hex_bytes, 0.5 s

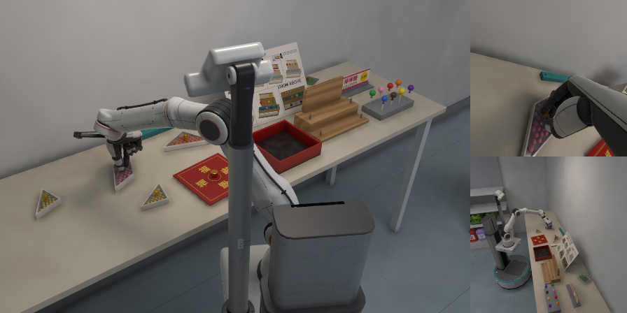R -402 997 1330, -1 100 0, -1 0 100, 6, tips 21 51 177, 34 79 178, 9 78 177, -14 57 88, -30 57 79. Base. Camera 1045, 1 58 81, 100 -1 0

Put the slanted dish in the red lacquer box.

7BC8185A57E87F87BBFFF8038207F87FE7F27F58027E47F47F78167B17F38177C3800800800
